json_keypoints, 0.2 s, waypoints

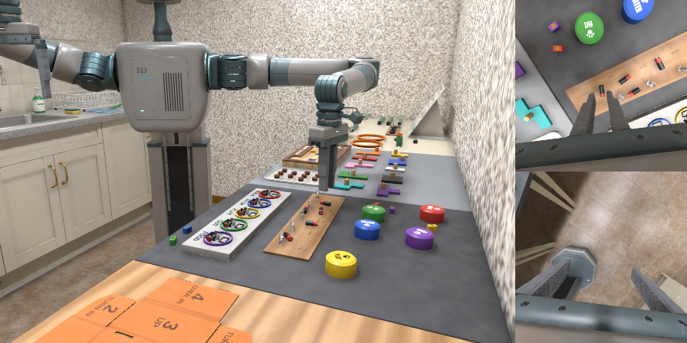R 441 -279 316, 0 0 -100, 0 -100 0, 128. L 419 510 66, 0 0 -100, 76 -65 0, 24. Base. Camera 1416 322 387, -96 0 -27, 0 100 0
{"right": {"points": [441.4, -278.6, 435.7, 441.1, -204.6, 315.8, 441.1, -352.6, 315.7]}, "left": {"points": [418.3, 509.2, 185.8, 435.2, 495.4, 65.8, 402.0, 523.9, 65.8]}, "base": [0.0, 0.0, 0.000]}

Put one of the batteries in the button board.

{"right": {"points": [441.1, -279.0, 435.7, 441.0, -204.8, 315.8, 441.0, -352.8, 315.6]}, "left": {"points": [419.4, 508.1, 167.1, 436.3, 494.3, 47.1, 403.2, 522.7, 47.1]}, "base": [-0.1, 0.1, 0.000]}
